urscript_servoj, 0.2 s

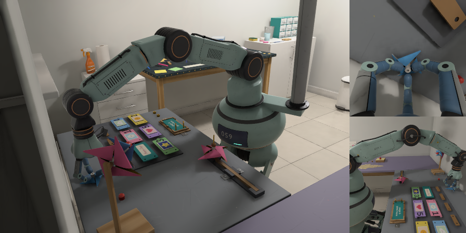R joints 16 55 52 3 63 -95, 619 -185 795, 0 0 -100, 22 98 0, 22, tips 0 -19 132, 16 9 132, -17 10 132. Torso joints 203. Base. Camera 959 472 1301, -69 -60 -41, -64 77 -4
servoj([0.2805, 0.9610, 0.9083, 0.0602, 1.0952, -1.6566])
rq_move(216)
set_thumb([0.000, -0.019, 0.132])
set_index([0.016, 0.009, 0.132])
set_middle([-0.017, 0.010, 0.132])
set_torso([0.203])
set_base([0.000, 0.000, 0.0000])

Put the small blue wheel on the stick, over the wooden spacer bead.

servoj([0.2803, 0.9604, 0.9091, 0.0600, 1.0947, -1.6564])
rq_move(219)
set_thumb([0.000, -0.016, 0.133])
set_index([0.014, 0.008, 0.133])
set_middle([-0.014, 0.008, 0.133])
